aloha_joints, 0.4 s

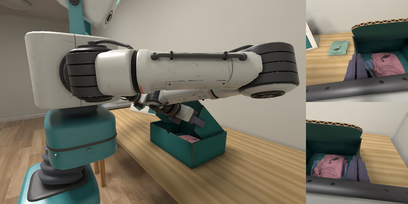R joints 93 39 -114 140 -164 92 113, 480 -135 187, 86 1 -50, -2 -100 -5, 2. L joints 91 40 -112 142 -164 96 113, 472 151 188, 87 4 -50, 7 -100 5, 2. Torso joints 374. Base. Camera -19 -558 405, 52 83 -20, 85 -53 0
[1.587, 0.705, -1.962, 2.477, -2.863, 1.681, 1.973, 0.02, 1.617, 0.685, -1.982, 2.449, -2.856, 1.612, 1.964, 0.02, 0.374, 0.000, 0.000, 0.000]

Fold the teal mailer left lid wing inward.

[1.620, 0.696, -1.994, 2.473, -2.850, 1.664, 1.993, 0.03, 1.630, 0.679, -2.002, 2.446, -2.861, 1.605, 1.977, 0.03, 0.373, -0.001, 0.000, 0.000]
